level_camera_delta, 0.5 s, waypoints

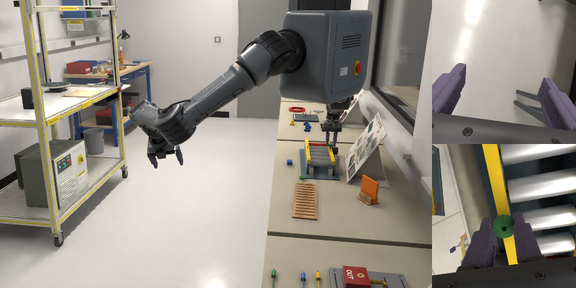R 614 702 2139, 0 100 -1, -99 0 16, 27. L -192 587 1560, 18 85 50, 98 -16 -8, 94. Base. Camera 1657, 0 31 95, 100 0 0

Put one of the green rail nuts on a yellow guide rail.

R500511500502501500473 L500500500500500500500 B500500500
